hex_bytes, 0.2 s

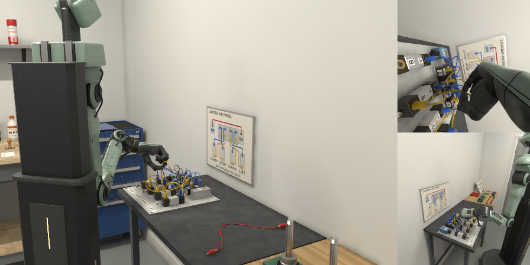R -174 524 1793, 61 73 -31, 64 -22 73, 0, tips 22 44 129, 25 65 131, 8 52 90, -13 48 80. Base. Camera 651, 0 19 98, 100 0 0

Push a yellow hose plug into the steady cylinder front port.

800800800800800800FFA7FF8258068017E37F9800800800800800800800800800
